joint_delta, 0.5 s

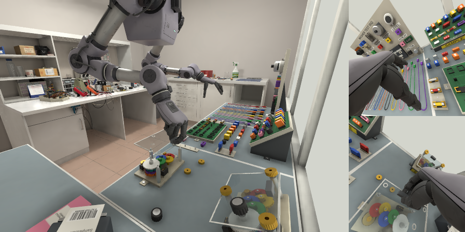R joints -53 0 135 -14 -56 28, 162 -301 142, -13 5 -99, 91 -39 -14, 6, tips 15 35 124, 21 57 125, 5 57 125, -12 43 56, -28 40 50. L joints -46 20 133 -4 -36 23, 289 320 189, 24 0 -97, -97 0 -24, 96, tips 15 12 123, 26 -105 124, 5 -106 125, -16 -106 122, -40 -102 103. Torso joints 575. Base. Camera 278 -788 391, -22 92 -31, 97 23 -1

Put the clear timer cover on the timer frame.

R485512458518563481494t503527488i499487495m500488494r500500500l500499500 L500498500500500498500 B500500500
